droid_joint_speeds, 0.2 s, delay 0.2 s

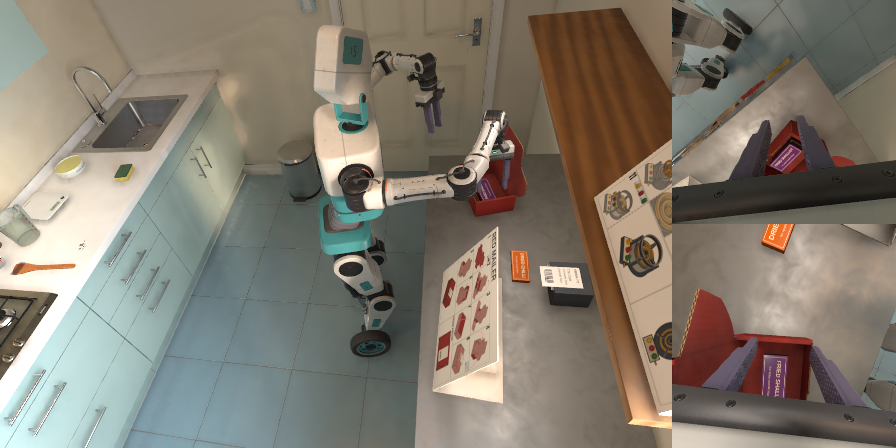R joints 93 12 -88 71 85 -104 -29, 528 -98 136, 0 -22 -98, -100 6 -1, 80. L joints 94 55 -68 121 103 -100 24, 386 192 226, 10 -15 -98, 71 70 -3, 40. Torso joints 389. Base. Camera 66 -1202 1279, -8 67 -73, 98 -7 -17

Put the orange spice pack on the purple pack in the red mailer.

[0.07, 0.80, -0.11, 0.46, -0.01, -0.02, -0.14, 0.38, 0.00, 0.00, 0.00, 0.00, 0.00, 0.00, 0.00, 0.69, 0.000, 0.000, 0.000, 0.00]
